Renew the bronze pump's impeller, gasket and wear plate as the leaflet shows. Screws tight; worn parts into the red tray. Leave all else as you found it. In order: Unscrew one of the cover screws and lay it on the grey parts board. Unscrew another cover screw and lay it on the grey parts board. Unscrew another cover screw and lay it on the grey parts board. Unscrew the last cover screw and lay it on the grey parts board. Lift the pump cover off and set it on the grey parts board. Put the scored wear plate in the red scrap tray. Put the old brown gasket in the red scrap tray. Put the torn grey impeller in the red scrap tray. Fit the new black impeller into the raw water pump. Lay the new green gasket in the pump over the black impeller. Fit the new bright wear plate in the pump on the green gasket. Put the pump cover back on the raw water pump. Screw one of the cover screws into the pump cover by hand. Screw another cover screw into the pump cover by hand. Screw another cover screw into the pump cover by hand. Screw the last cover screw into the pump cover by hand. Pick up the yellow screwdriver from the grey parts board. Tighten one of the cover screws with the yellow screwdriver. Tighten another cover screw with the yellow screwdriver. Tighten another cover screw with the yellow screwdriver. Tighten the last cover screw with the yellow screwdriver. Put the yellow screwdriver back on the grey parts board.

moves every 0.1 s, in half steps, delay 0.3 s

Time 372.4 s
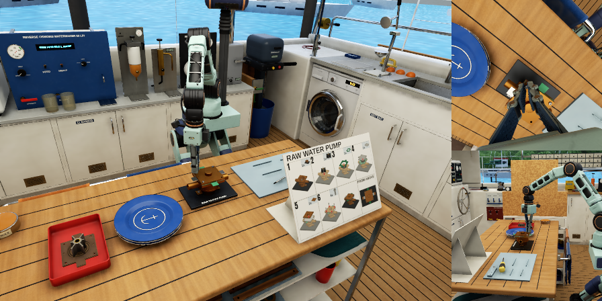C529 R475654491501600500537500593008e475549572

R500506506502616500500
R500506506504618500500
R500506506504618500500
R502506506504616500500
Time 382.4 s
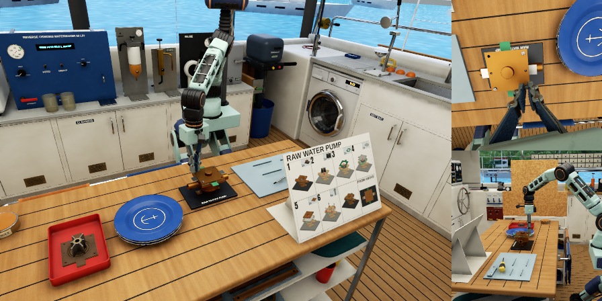C529 R474654491501600500409500458008e498552569

R502510502500548500500
hold
hold
R502510500502502498510
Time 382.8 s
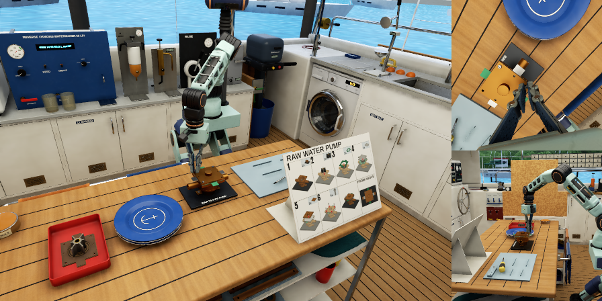C529 R474654491500600500402500521008e504554569

R502510500502502500505
hold
hold
R500510502500494498500
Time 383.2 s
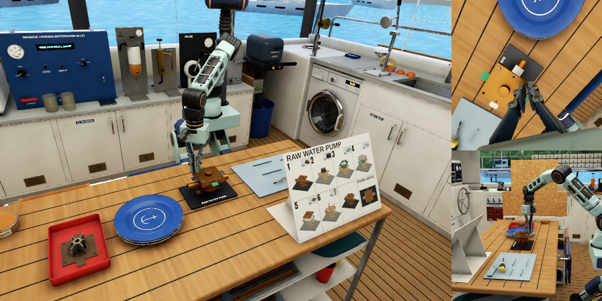C529 R475654491500600500402500522011e504555568

R500508502500452498500e478490503
R500508500500406500500
R500506498500386500500
R500506500500382500500
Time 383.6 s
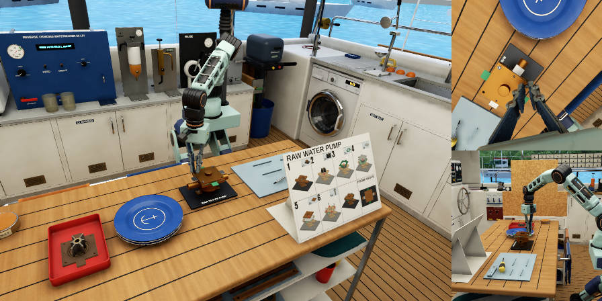C529 R475654491500600500400500507012e502554569

R500506500500380500500
R500506500498380500500
R500506500498380500500
R500506500500380500500
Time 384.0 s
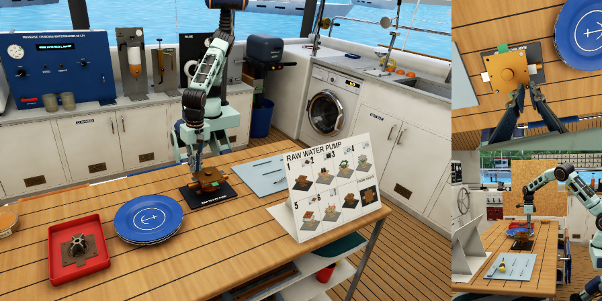C529 R475654491500600500430500429013e495551570

R498506500500382500500
R498504500500380500500
R500504500500380500500
R502504500500380500500
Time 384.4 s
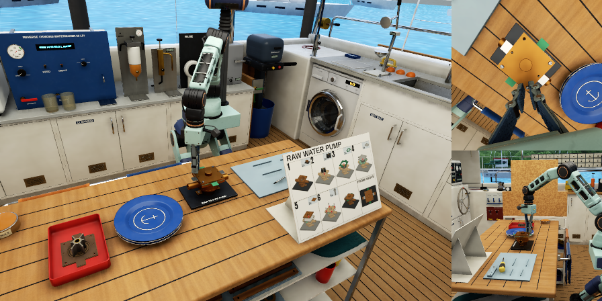C529 R475654491500600500511500401013e489550571

R502504502500380500500
R500504502500380500500
R500504500500382500500
R500504500500382500500
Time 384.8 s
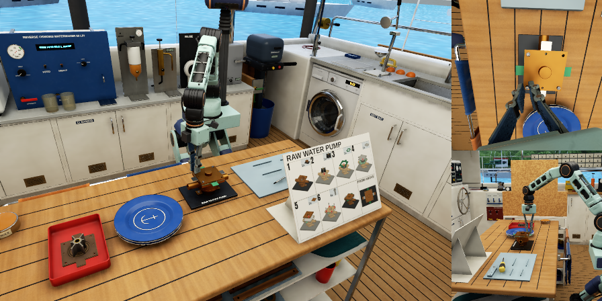C529 R475654491500600500585500447013e483549571

R500504500500380500500
R498504500500380500500
R498504500498380500500
R500504498498382500500
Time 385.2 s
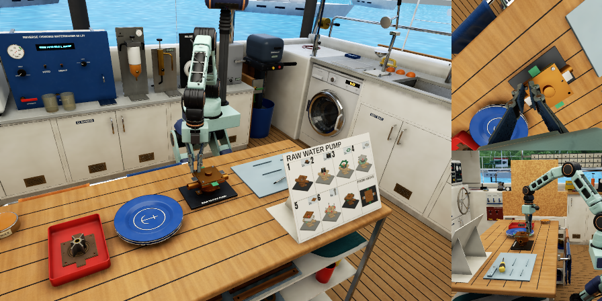C529 R475654491500600500595500531013e477549571

R500504498500380500500e464506500
R500504500500380500500
R500504500498380500500
R502504500498382500500
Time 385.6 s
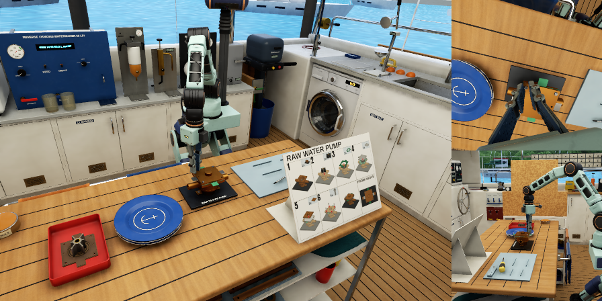C529 R475654491500600500535500594013e471550572

R500504500500382500500
R500504498500382500500
R500504498500382500500
R500504498500380500500
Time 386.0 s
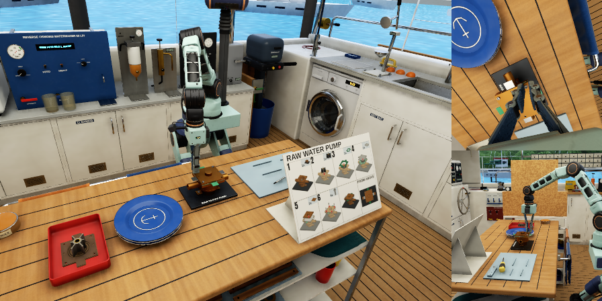C529 R475654491500600500449500586013e464551572

R498504498498380500500
R500506500498390500500
R498506502500432500500
R498506502502474500500
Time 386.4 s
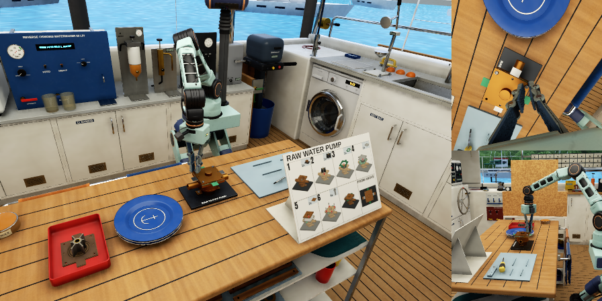C529 R475654491500600500401500515013e458553571

hold
hold
R498506502500502502494
R498506502500502502494
